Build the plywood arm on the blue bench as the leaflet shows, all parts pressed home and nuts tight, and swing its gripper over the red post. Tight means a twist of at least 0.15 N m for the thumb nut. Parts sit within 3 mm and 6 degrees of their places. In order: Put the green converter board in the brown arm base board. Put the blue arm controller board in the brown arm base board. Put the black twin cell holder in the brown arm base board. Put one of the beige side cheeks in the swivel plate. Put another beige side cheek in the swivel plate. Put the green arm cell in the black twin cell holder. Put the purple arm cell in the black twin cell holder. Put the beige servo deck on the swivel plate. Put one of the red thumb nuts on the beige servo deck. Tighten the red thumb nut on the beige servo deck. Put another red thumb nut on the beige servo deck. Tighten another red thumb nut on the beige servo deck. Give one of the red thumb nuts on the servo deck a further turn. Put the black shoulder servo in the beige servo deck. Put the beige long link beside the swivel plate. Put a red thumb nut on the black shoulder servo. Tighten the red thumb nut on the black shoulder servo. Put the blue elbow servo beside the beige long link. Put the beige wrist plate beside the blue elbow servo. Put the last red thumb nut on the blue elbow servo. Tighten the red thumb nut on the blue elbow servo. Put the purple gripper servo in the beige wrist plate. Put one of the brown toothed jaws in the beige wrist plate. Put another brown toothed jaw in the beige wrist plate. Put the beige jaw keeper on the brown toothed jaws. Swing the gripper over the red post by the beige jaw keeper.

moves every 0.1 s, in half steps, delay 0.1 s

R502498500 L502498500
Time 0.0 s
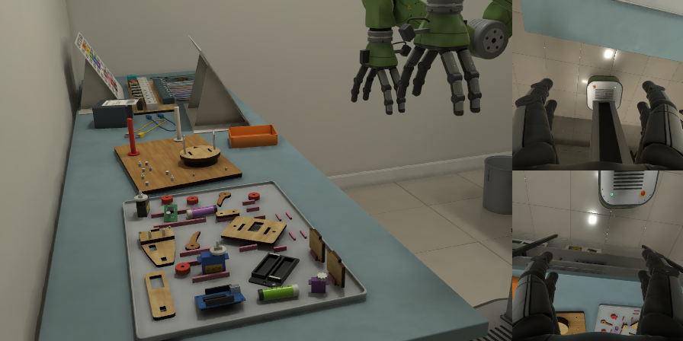C521 R575581576500600500540500408126t518426647i518574647m482574647r482426647e645546593 L580557484500600500460500592126t518574647i518426647m482426647r482574647e651521497

R465500520500508500500 L497500488500490500500
R410500550500522500500 L488502466500472500500e484498486
R390498566500528500500e436496495 L473506440500454500500e469494474
R404498563500524502500 L457510420500442500500e456490463
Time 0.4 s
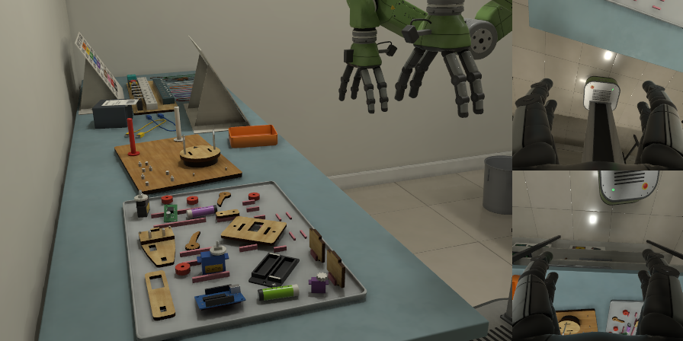C521 R563581582500600500531500405126t518426647i518574647m482574647r482426647e637546592 L579557479500600500448500585126t518574647i518426647m482426647r482574647e649521496

R423498559500520502500 L472508410500436502500e466488460
R433496559502518502500e463498508 L504508412500432502500e494490463
R457494576502522502500 L534504415498432502500e512498467
R488494603502530502500 L548504419498432502500e520506470
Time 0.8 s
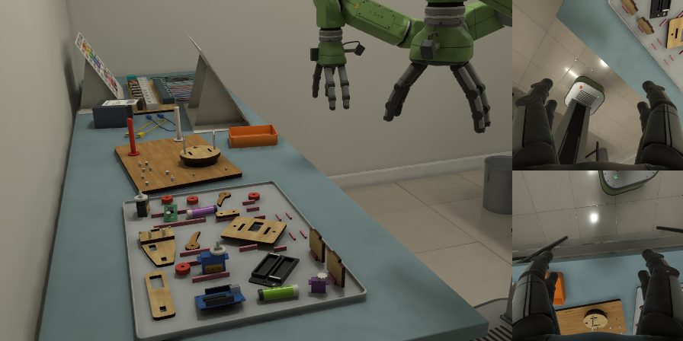C521 R546581595500600500516500401126t518426647i518574647m482574647r482426647e622543594 L574560461501600501414500552126t518574647i518426647m482426647r482574647e644519488

R514496622500534502500 L554508420498434502500e524508471
R524496626502534502500 L556508420500434500500e522508470
R530498624502534500500 L558510420500434500500e522512470
R536500621502536500500 L560510420500432498500e523510473
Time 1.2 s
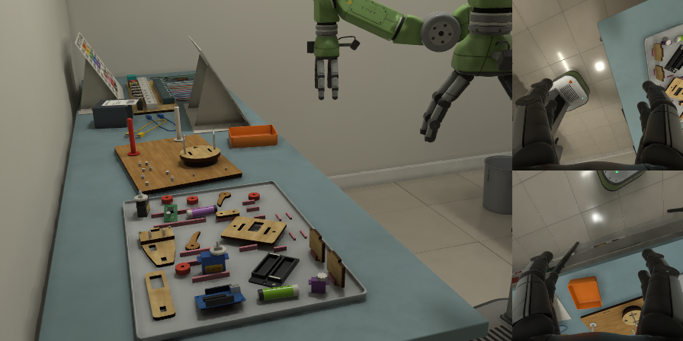C521 R549581620500600499492499400126t518426647i518574647m482574647r482426647e620542602 L585561443499600500400499505126t518574647i518426647m482426647r482574647e649520481

R547506612502534500500 L565510423500434498500e527506475
R561520602502532500500e530496522 L569508425498434500500e529510475
R577548579502530500500e547510508 L575508430498434500500
R590580555502526500500e532516498 L578508435500434500500e529508479
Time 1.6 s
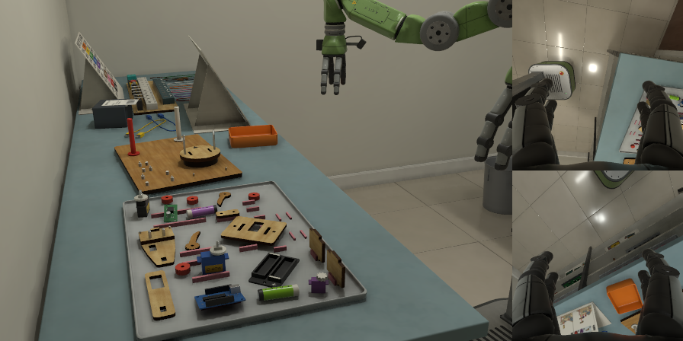C521 R559584643500600499468499405126t518426647i518574647m482574647r482426647e624542608 L599563427499600500410500456126t518574647i518426647m482426647r482574647e655522476

R590604539502524498500e535518490 L580512437500434498500e531504479
R578608539502524500500 L578508439498434498500
R570612540504522502500 L579510445498432498500
R563610544504522502500 L580510451500434500500e532510486
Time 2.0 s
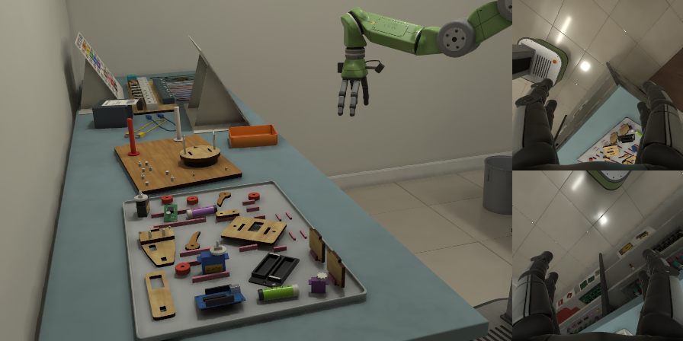C521 R577606653500600499452499413126t518426647i518574647m482574647r482426647e635546606 L616566414500600500442500419126t518574647i518426647m482426647r482574647e662524471

R563610544502522500500e517532494 L581508457500434500500e531504490
R566610542500524500500 L581508461500434498500
R566608538502524500500 L581506465498434498500
R567610532502522500500e508520499 L580510469500432498500e529510493
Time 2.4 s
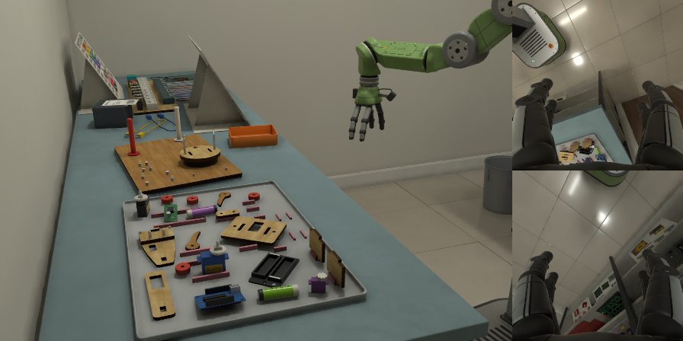C521 R590629662500600499437499422126t518426647i518574647m482574647r482426647e640554606 L632568405500600500487500401126t518574647i518426647m482426647r482574647e669526469

R572608522502522500500e506510503 L580508473500432500500e530506498
R582608507502522500500 L579508479500434500500
R588610486504522500500 L575510482500434498500
R594610469504524500500 L571510478500434498500e523508495
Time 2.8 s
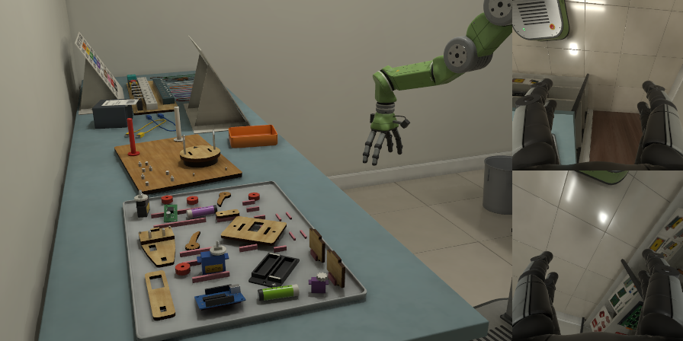C521 R606652665500600499425499433126t518426647i518574647m482574647r482426647e642557607 L649570399499600500536501407126t518574647i518426647m482426647r482574647e675529468

R591608458502524500500e519522476 L557508474500444498500e517500490
R588610450502522500500e509510489 L539504476500460500500e512500487
R565580459502516498500 L520500484498476500500
R531538479 L509500495
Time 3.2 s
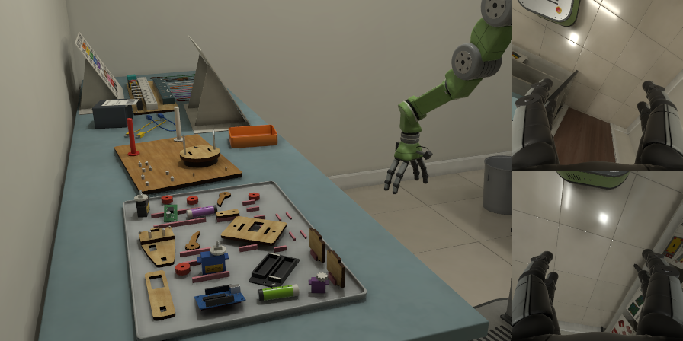C521 R625675656499600499415499447126t518426647i518574647m482574647r482426647e647562603 L660571394499600501567501426126t518574647i518426647m482426647r482574647e679529466

hold
hold
R500500500500500500500
hold
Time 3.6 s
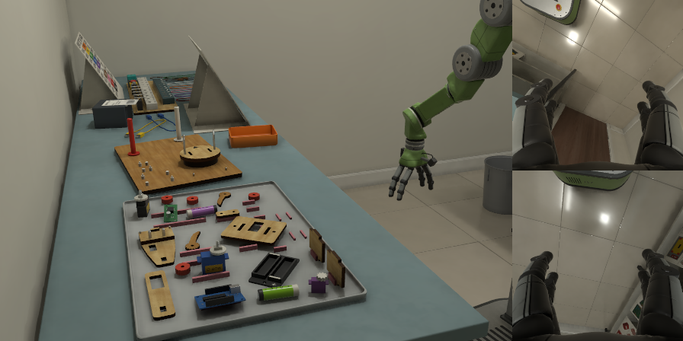C521 R626677655500600500414500448126t518426647i518574647m482574647r482426647e647562603 L660571394500600500569500428126t518574647i518426647m482426647r482574647e679530465

hold
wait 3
R502502504
L502498502
hold
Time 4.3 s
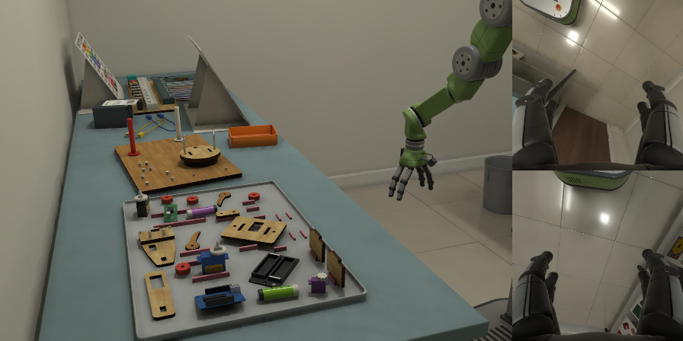C521 R626677655500600500414500448126t518426647i518574647m482574647r482426647e647563603 L660571394500600500569500427126t518574647i518426647m482426647r482574647e679530465

hold
hold
B502499498
B507495494
R500500500 B515489489
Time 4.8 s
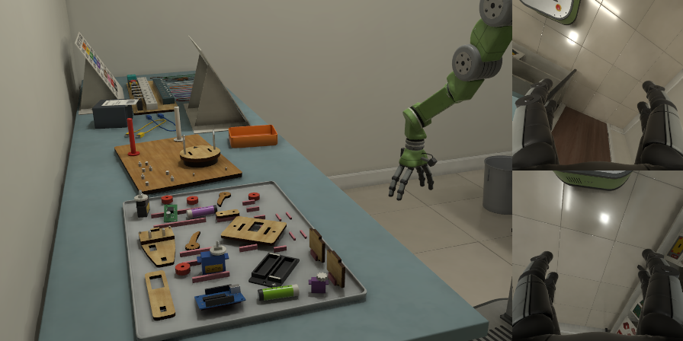C521 R626677656500600500414500449126t518426647i518574647m482574647r482426647e647563603 L659571394500600500569500427126t518574647i518426647m482426647r482574647e679530466

B522482483
B529477477
B535472472
B541468468
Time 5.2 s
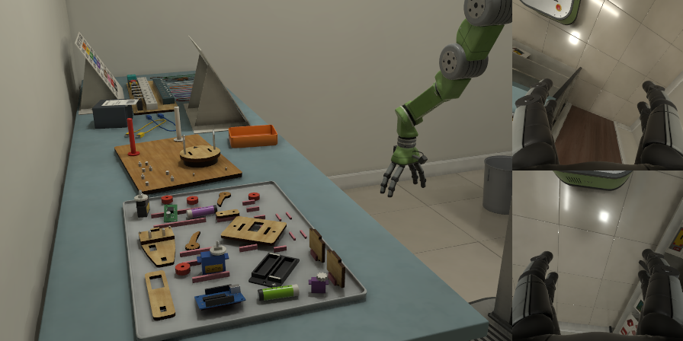C521 R620677662500600500411500453126t518426647i518574647m482574647r482426647e639563608 L638571399500600500564500424126t518574647i518426647m482426647r482574647e664530469

B546464464
B549461461
B552458458
B554456457
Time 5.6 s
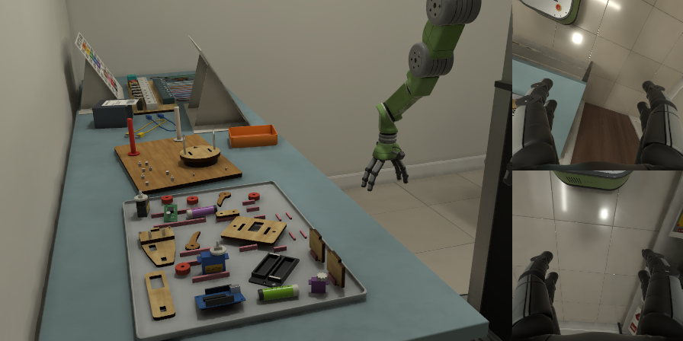C521 R607677676500600500407500463126t518426647i518574647m482574647r482426647e621563619 L597571412500600500556500417126t518574647i518426647m482426647r482574647e632530478

B555455456
B555455456
B555456456
B553457458
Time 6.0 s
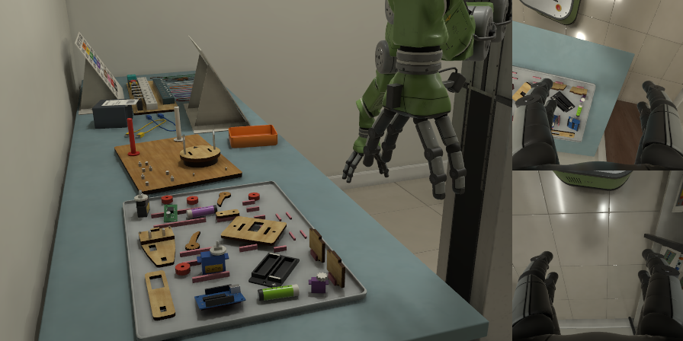C521 R594677695500600500403500476126t518426647i518574647m482574647r482426647e601563636 L549571435500600500544500410126t518574647i518426647m482426647r482574647e594530495

B550460460
B546463463
B541468467
B535472472
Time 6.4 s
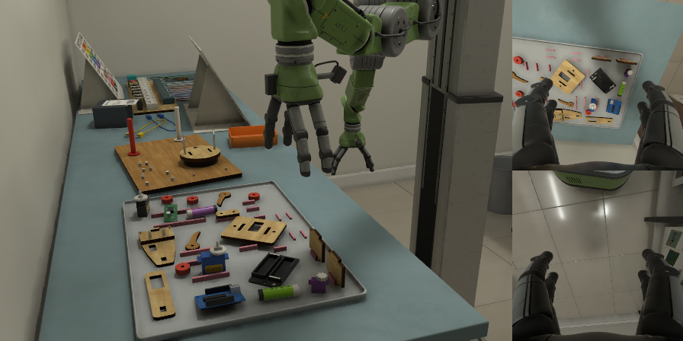C521 R585677712500600500401500487126t518426647i518574647m482574647r482426647e584563654 L510571460500600500534500406126t518574647i518426647m482426647r482574647e561530515

B529477476
B523481481
B517487487
B509494494
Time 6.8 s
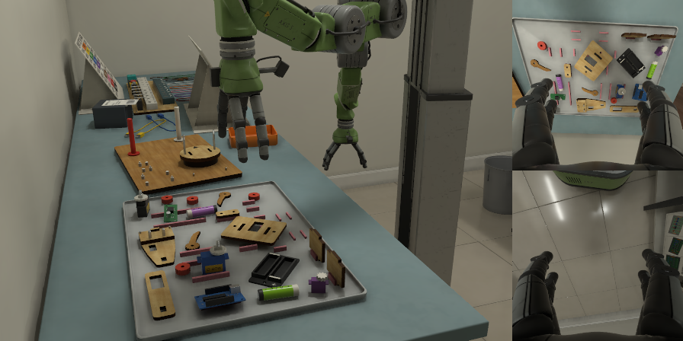C521 R581678723500600500400500494126t518426647i518574647m482574647r482426647e576563665 L490571476500600500528500404126t518574647i518426647m482426647r482574647e542530529

hold
hold
hold
hold
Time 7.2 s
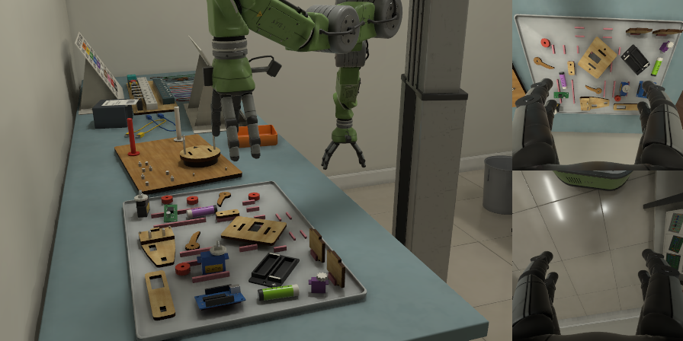C521 R581677723500600500400500494126t518426647i518574647m482574647r482426647e574563667 L488571476500600500527500404126t518574647i518426647m482426647r482574647e539530531

hold
hold
hold
hold
